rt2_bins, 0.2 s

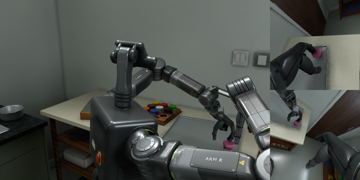R 417 -188 230, 0 0 -100, 94 34 0, 96, tips 15 -12 123, 21 106 124, 4 106 125, -13 107 122, -28 104 102. L 538 56 74, -13 3 -99, -96 23 13, 60, tips 15 -10 124, 24 -85 126, 7 -86 126, -10 -41 66, -22 -39 59. Base. Camera -221 -781 646, 34 89 -29, 93 -36 -1

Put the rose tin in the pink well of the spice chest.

0 127 128 128 128 128 128 0 128 128 128 128 128 128 128 128 128 128 128 128 128 128 128 132 127 133 127 123 128 98 128 128 128 127 128 128 127 130 127 128 128 128 128 128 128 128 128 128
